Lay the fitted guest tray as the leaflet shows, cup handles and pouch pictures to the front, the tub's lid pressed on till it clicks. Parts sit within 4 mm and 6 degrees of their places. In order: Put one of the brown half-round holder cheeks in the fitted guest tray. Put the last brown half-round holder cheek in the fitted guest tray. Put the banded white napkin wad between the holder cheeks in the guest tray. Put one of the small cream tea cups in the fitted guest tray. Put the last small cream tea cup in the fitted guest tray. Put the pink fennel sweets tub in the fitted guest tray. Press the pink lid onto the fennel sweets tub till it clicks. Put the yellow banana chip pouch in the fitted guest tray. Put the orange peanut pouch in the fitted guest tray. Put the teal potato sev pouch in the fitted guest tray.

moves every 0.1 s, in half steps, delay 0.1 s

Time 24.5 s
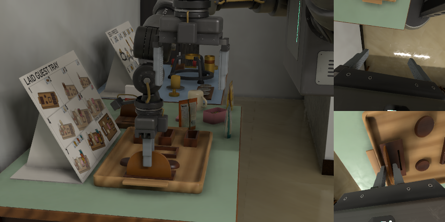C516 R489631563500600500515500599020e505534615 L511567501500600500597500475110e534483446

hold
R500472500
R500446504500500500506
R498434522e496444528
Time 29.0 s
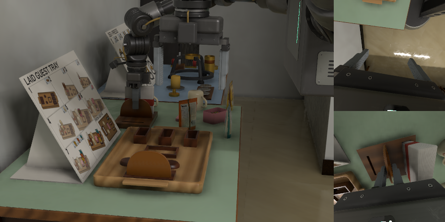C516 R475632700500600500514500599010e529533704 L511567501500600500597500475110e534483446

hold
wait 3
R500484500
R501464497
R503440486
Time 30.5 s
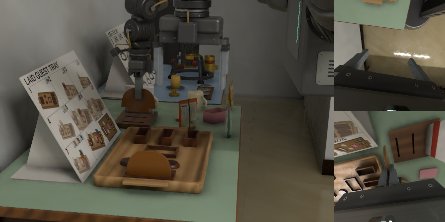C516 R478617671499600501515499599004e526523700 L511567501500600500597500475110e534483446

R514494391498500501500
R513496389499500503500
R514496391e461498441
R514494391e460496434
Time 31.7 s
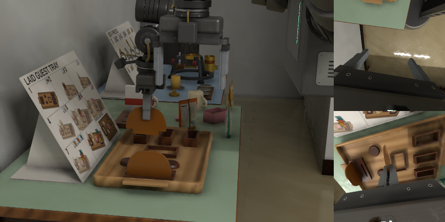C516 R487614603497600501515499599004e505520656 L511567501500600500597500475110e534483446

R514498393e495482392
R513512395e499490392
R512530407
R507544439
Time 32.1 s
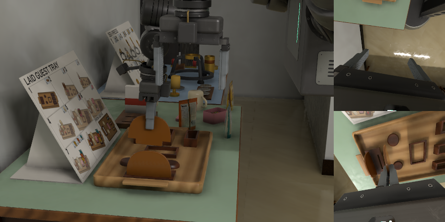C516 R490614581496600501515500599004e504519634 L511567501500600500597500475110e534483446

R503550471
R500536494
R500518500
hold
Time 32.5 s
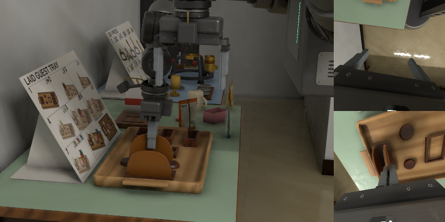C516 R491623572496600501515500599004e504526625 L510567501500600500597500475110e534483446

hold
hold
hold
hold
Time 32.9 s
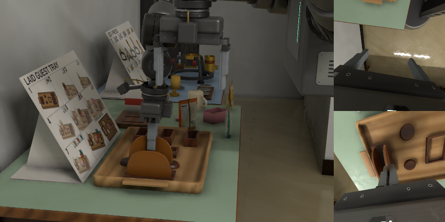C516 R491624572496600501515500599004e504526625 L511567501500600500597500475110e534483446

hold
R503504501
R503508501
R501512502
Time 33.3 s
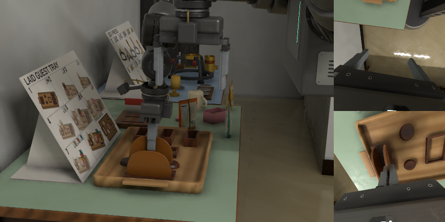C516 R491624572496600501515500599004e504526625 L511567501500600500597500475110e534483446

R501512502
R500510500
R499508498
R501504497
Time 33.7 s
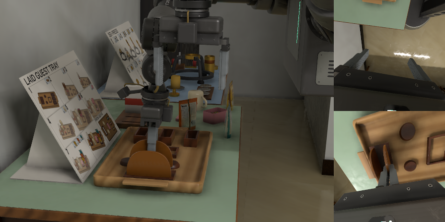C516 R491627573496600501515500599004e504528625 L511567501500600500597500475110e534483446

R500504496
R502504495
R502504495
R504502498
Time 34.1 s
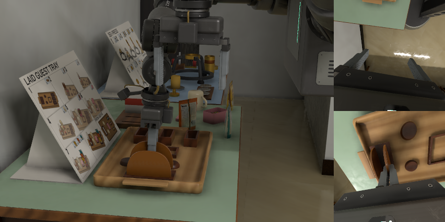C516 R491627572496600501515500599004e504529624 L511567501500600500597500475110e534483446

R504500500499500498500
R503502503498500494500
R501504502499500492500
R499508503
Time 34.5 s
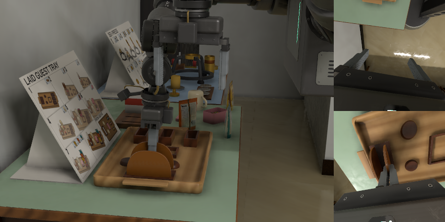C516 R491628572497600500515500599004e504529625 L511567501500600500597500475110e534483446

R498508501
R498508501499500498500
R498508501
R499510503
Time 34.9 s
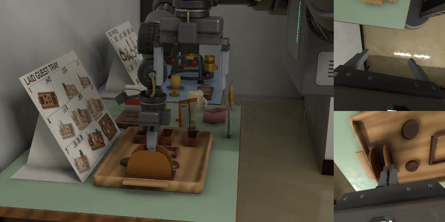C516 R491630572500600500514500599004e504531624 L511567501500600500597500475110e534483446

R498508501
hold
hold
hold
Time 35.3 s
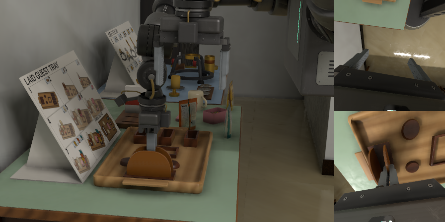C516 R491631572500600500514500599004e504532624 L511567501500600500597500475110e534483446

R500504500500500500516
hold
hold
R498500501
hold
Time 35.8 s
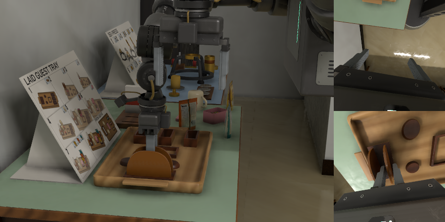C516 R491631572500600500514500599020e504532624 L511567501500600500597500475110e534483446

R501498502
hold
hold
hold
R500472500
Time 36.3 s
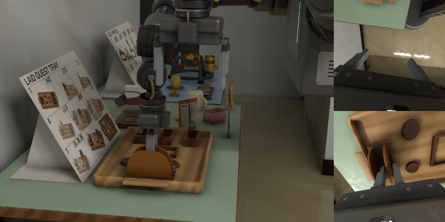C516 R491631572500600500514500599020e504532624 L511567501500600500597500475110e534483446

R500444504500500500528
R498430520
R497438545
R495458578
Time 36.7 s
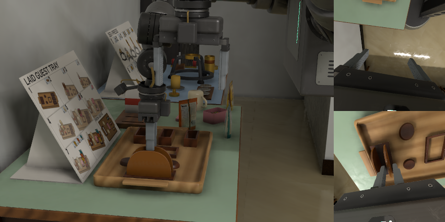C516 R491622574500600500514500599023e503526627 L511567501500600500597500475110e534483446

R492480603e502474594
R489490617e507478601
R488492617
R489492617
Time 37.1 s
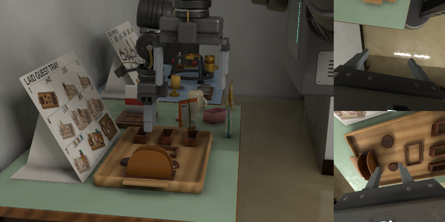C516 R489616593500600500514500599048e504519646 L510567501500600500597500475110e534483446

R491490616
R490490614
R489492617
R489492617e537486586
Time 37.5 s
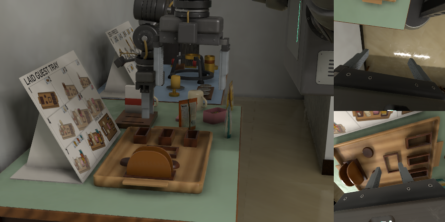C516 R487614617500600499514501599048e508517667 L511567501500600500597500475110e534483446

R490490614e541484578
R490490614e544484577
R490490614
R489490617
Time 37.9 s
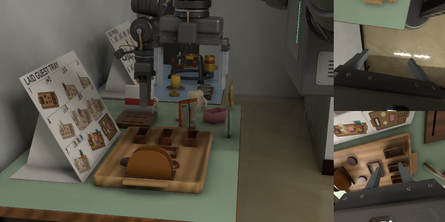C516 R484612641500600499514501599048e517514684 L511567501500600500597500475110e534483446

R489492617
R489490617
R490490614
R489490615
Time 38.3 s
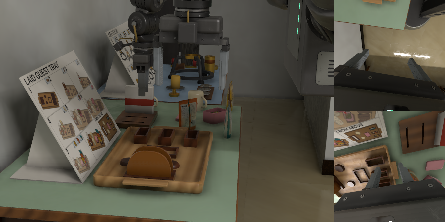C516 R482610665500600499514501599048e526514698 L511567501500600500597500475110e534483446

R489490617e536510539
R489492617
R489492617
R489490615
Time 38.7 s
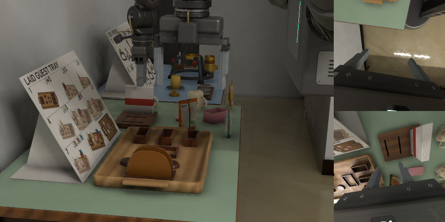C516 R480608689500600499514501599048e533515706 L511567501500600500597500475110e534483446

R489492610
R492506587503498501500
R496518558e497528503
R497518529e496522502
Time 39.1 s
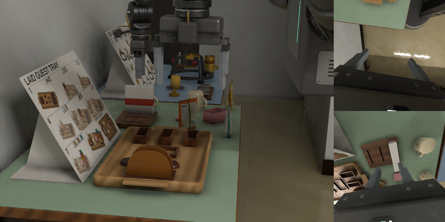C516 R477607711500600499514501599048e535516708 L511567501500600500597500475110e534483446

R498510512
R499502503
hold
hold
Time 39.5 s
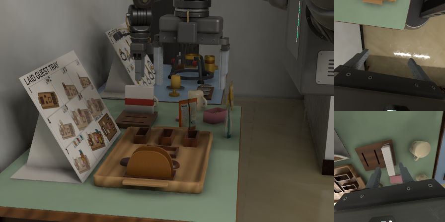C516 R477610715500600500513500599048e535519708 L511567501500600500597500475110e534483446

hold
R500518500500502500500
R501538497
R501548497
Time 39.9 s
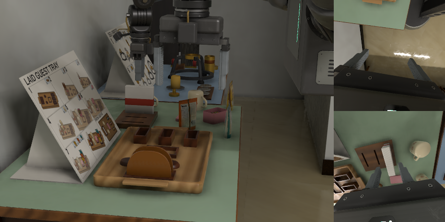C516 R477611715500600500514500599048e534520708 L511567501500600500597500475110e534483446

R499548498
R500542500e499536503
R500534500500500500471
R500520500
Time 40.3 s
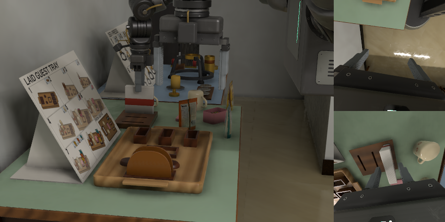C516 R477621714500600500514500599048e533527708 L510567501500600500597500475110e534483446

R499508498
hold
hold
hold
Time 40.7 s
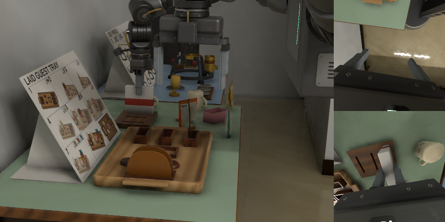C516 R477624715500600500514500599023e533529707 L511567501500600500597500475110e534483446

R500502500500500500494
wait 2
R500484500500500500505
R501466497
R503454475
R505454448
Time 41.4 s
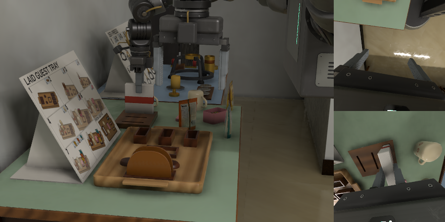C516 R477621714500600500514500599023e534527708 L510567501500600500597500475110e534483446

R507464422500500500500
R509476399
R509484390
R509484390
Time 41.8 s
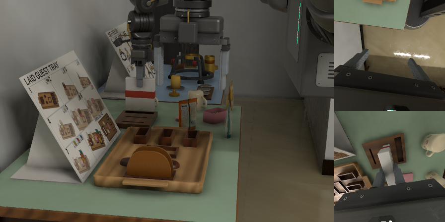C516 R478613700500600501514500599023e535522709 L511567501500600500597500475110e534483446

R509484390
R509484390e473482470
R509484390e466468458
R511484390e464470454
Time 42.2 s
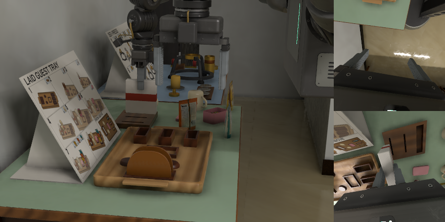C516 R480610677500600500514500599023e531520704 L511567501500600500597500475110e534483446

R511484390e463480452
R510484392e462490449
R507484391e459492443
R509484390e460480434
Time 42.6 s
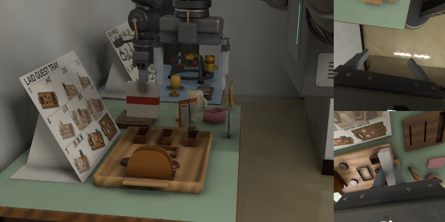C516 R483607654500600500514500599023e523515694 L511567501500600500597500475110e534483446

R509484390e463466425
R509482390e465472424
R509482390e466484421
R511484390e467492420
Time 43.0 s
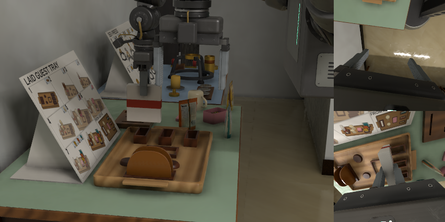C516 R484604632500600500514500599023e515510679 L511567501500600500597500475110e534483446

R510486392e471490414
R509484390
R509484390
R511484390
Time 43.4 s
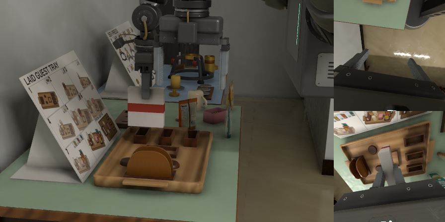C516 R487600609500600500514500599023e509508661 L511567501500600500597500475110e534483446

R509484390e489490405
R509482390e499474397
R509482390e505474392
R511486394e509484399
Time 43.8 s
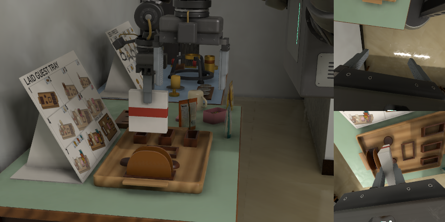C516 R489597586500600500514500599023e507506641 L510567501500600500597500475110e534483446

R508502419
R505516448
R501516476
R499508492
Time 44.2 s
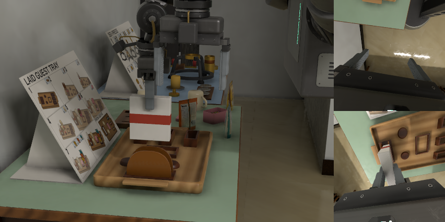C516 R491597569500600501514499599023e508505624 L511567500500600500597500475110e534483446

hold
R502500499
hold
hold
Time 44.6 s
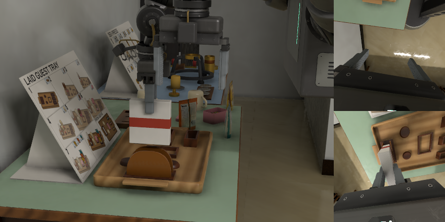C516 R490598568500600500514500599023e508506623 L511567501500600500597500475110e534483446

hold
hold
hold
R502504499
R502508499
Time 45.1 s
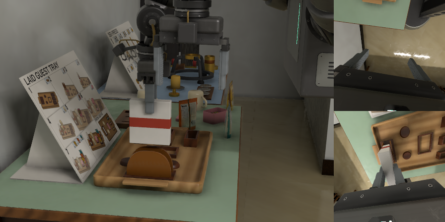C516 R490598568500600500514500599023e508506623 L511567501500600500597500475110e534483446

R500512500
R500514500
R500522500
R500530500
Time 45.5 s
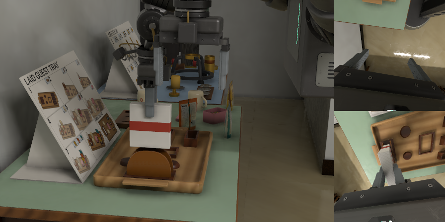C516 R491601567500600500514500599023e507508622 L511567501500600500597500475110e534483446

R501540502
R500548500
R500550500
R500548500
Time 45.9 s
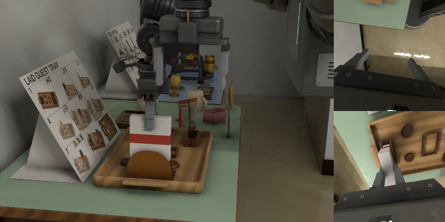C516 R491610567500600500514500599023e506514621 L511567501500600500597500475110e534483446

R501540502
R500528500
R500516500
R500510500
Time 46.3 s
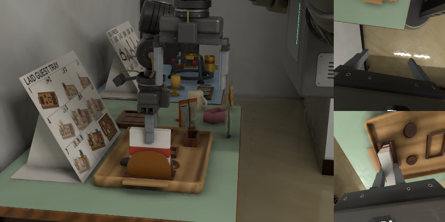C516 R490617568500600500514500599023e505520621 L511567501500600500597500475110e534483446

R500506500
hold
hold
R500500500500498500514
hold
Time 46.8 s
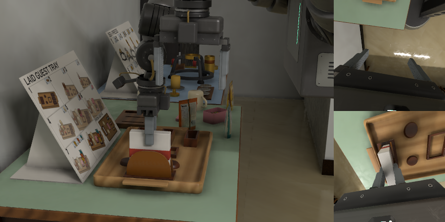C516 R490618568500600500514500599023e505521620 L511567501500600500597500475110e534483446

hold
hold
R503500501
hold
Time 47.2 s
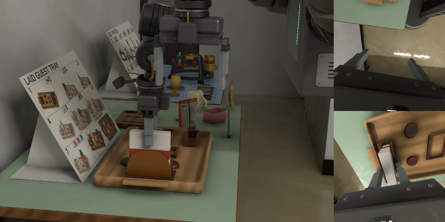C516 R490618568500600500514500599037e505521620 L511567501500600500597500475110e534483446

hold
hold
R498472501
R499444503500502500540
R500420515500502500540
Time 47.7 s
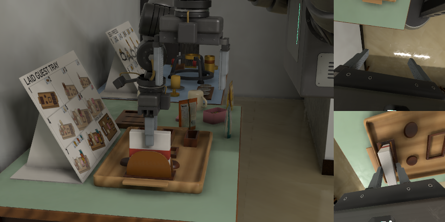C516 R491617568500600500513500599037e505520621 L510567501500600500597500475110e534483446

R502420536501502502540
R500446569500502504534e505448569
R499480598500504506500
R499502613502504506500
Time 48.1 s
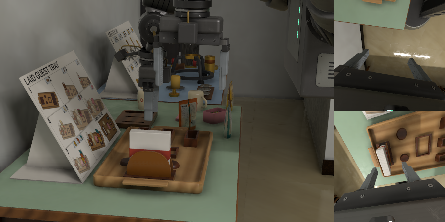C516 R490602575498600500515500599075e506508630 L511567501500600500597500475110e534483446

R498510616502504504500
R499512615500506506500
R500512617500506506500
R500512617502504506500
